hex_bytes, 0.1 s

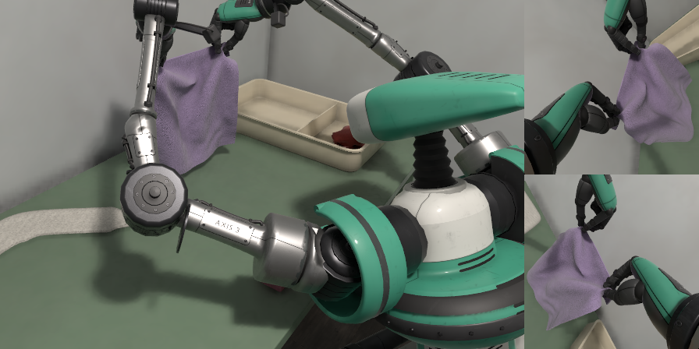R -71 338 1101, -28 91 31, -95 -30 3, 0, tips 14 38 125, 24 52 126, 7 53 127, -10 43 56, -22 42 51. L -201 344 989, -28 91 31, -4 31 -95, 1, tips 12 -35 125, 24 -49 125, 6 -52 127, -10 -43 56, -22 -42 51. Base. Camera 644, 3 52 85, 100 -6 0

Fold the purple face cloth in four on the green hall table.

800800800800800800FFF800800800800800800800800800800800800800800800800800800800800800FFF800800800800800800800800800800800800800800800800800800
